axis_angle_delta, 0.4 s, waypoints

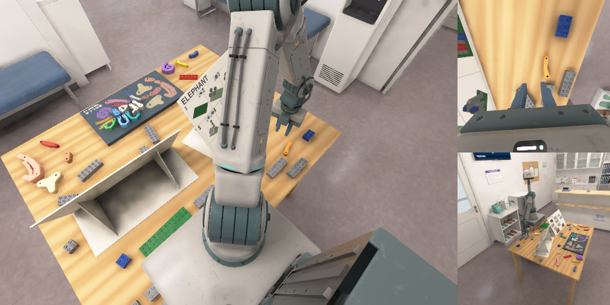R 205 -403 118, -1 1 -100, -97 -25 1, 28. Base. Head -44 58. Camera -27 102 789, 38 -37 -85, -69 -72 0

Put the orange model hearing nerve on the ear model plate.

position: -3.9 -2.7 -6.5; rotation: -0.11 -0.09 -0.99 4.5
base: 0.0 0.0 0.0
